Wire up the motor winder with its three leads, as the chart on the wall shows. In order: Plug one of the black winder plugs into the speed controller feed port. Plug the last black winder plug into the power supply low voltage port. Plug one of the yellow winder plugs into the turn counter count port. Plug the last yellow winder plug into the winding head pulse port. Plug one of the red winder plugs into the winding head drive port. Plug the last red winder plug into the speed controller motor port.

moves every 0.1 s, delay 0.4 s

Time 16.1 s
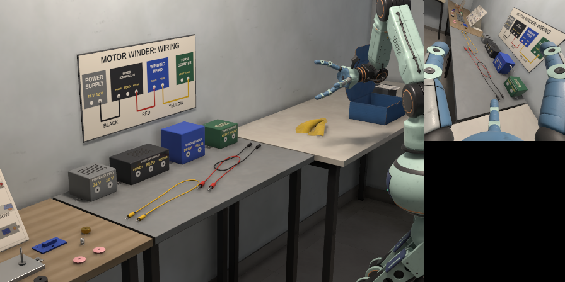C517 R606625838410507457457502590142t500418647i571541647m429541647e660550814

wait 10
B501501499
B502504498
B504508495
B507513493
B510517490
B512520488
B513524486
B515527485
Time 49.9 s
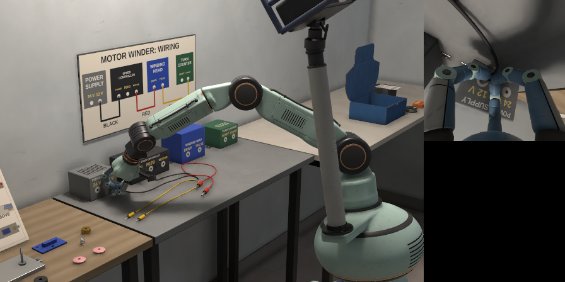C517 R418692729458584533442503418002t500486633i501502632m491506632e523605714

R493495504
R493497504
R493498504
hold
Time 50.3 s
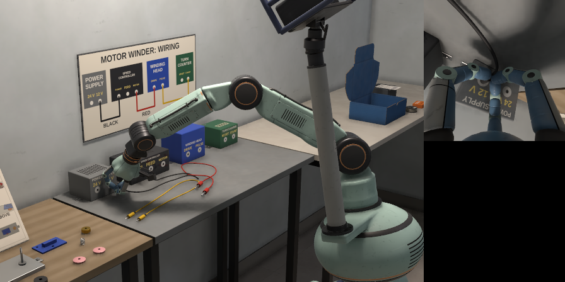C517 R418692729458584533442503418002t500486633i501502632m492507632e524605714

R493498505
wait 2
R496499502t500510494i491493491m509493492
R499499500t500503497i501499497m501498497
R503498497t500495499i513506500m493503500
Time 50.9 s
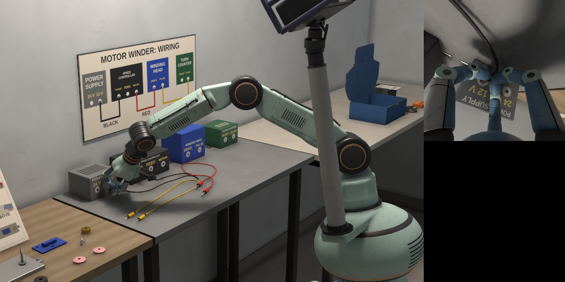C517 R418692729458584533442503418002t500486633i501502632m492507632e523605714

R506496495t500492500i518508501m490504501
R510492492t500492501i517508502
R513486489499499500500t500496500i509505501
R517481483497496501500t500499500i503502500
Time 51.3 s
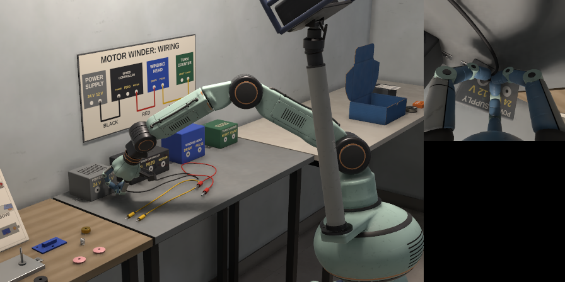C517 R418692729457584533443503418006t500485632i504504631m490507631e524603714

R521479475494491502500
R524485466490484501500
R526493460486478498500
R525497461486476493500
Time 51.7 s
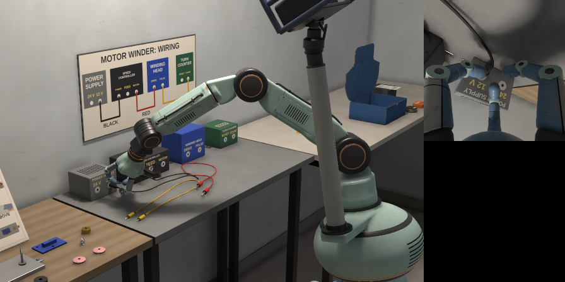C517 R424686723455584530445501416028t500478632i520511632m482511633e530595713

R521499465487477487500
R518500468489478484500
R515500471492480484500
R512500476494484485500
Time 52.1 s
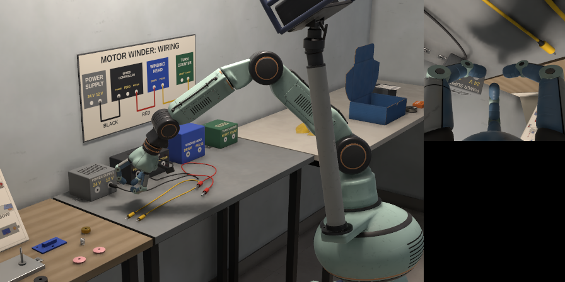C517 R435682707453588502471487405028t500478633i519511632m481511633e540584714

R509501482496487488500
R507501488497491491500
R505501492498494493500
R503501496499497496500
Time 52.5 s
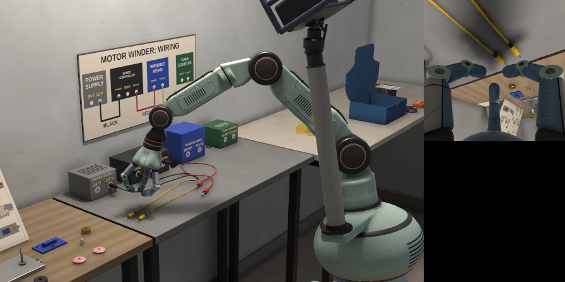C517 R443682694476595481494479402028t500478633i519511632m481511633e537587714

hold
R500500500
hold
R500501500
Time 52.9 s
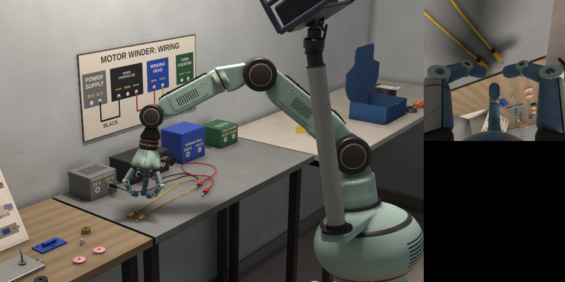C517 R445682690488597477502477403028t500478633i519511632m481511633e533591713

R500507500
R500513499
R500521499
R500525499500499500500
R499523499
R500519499
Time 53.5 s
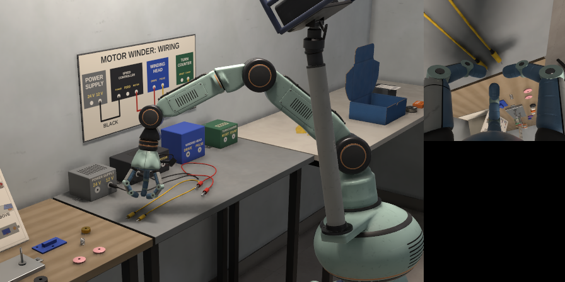C517 R445684689488597477502477403028t500478633i519511632m481511633e532592713

R500514500
R500510500
R500508500
R500507500
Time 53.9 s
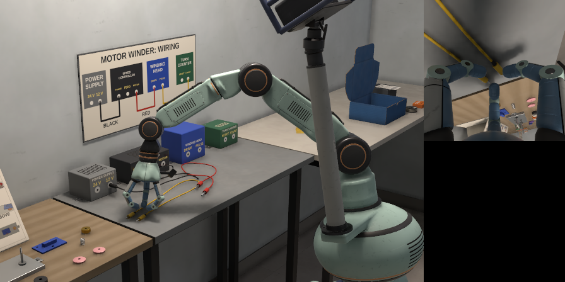C517 R445694689489597477502477403028t500478633i519511632m481511633e529596713

hold
R500504499
hold
Rt500498502
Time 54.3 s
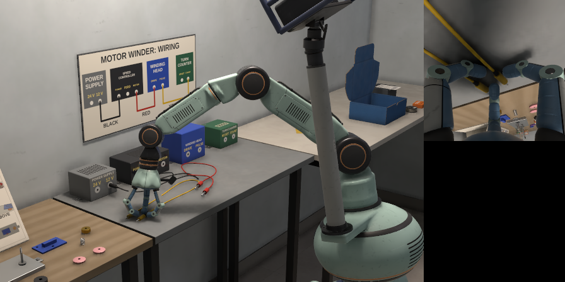C517 R445698689488597477502477403027t500479632i519511632m481511633e528597713

Rt500504502i496498501m505498500
R501504498
Rt500504501i496498500m505497500
Rt500503501i495497500m505497500
Rt500503501i495497500m504497500
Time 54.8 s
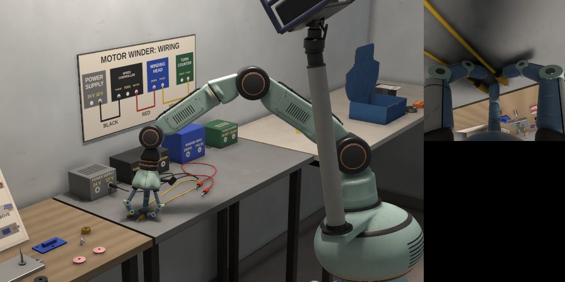C517 R445698689488597478502478403027t500479631i519511632m481511633e528597712

R500504498t500503501i495497500m505497500
Rt500503500i500500499m500500499
Rt500504501m500501499
hold
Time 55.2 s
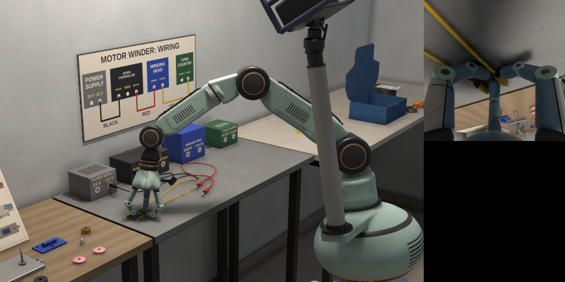C517 R445698689488597478502478403014t500485632i514508633m487507633e528597712

Rt500504501
Rt500504501
Rt500504501
Rt500504501
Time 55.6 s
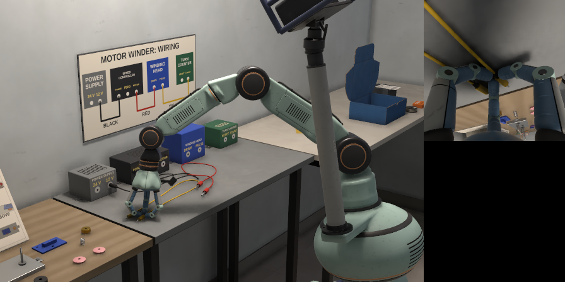C517 R445699689488597477502478403010t500490632i514508633m488506633e528597712

Rt500501500i498498499m503498499
Rt500503497i492495495m508495495
Rt500507494i488492491m512493491
Rt500508494i487492491m512493491
